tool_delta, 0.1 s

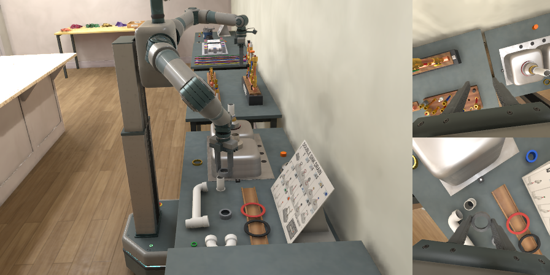R 47 854 1474, 1 100 0, 77 -1 -64, 55. L 204 557 2350, 0 100 0, -10 0 -99, 67. Base. Camera 984, -2 42 91, 100 4 0

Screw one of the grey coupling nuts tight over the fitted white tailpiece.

R553467461501500491490 L500500500500500500500 B500500500
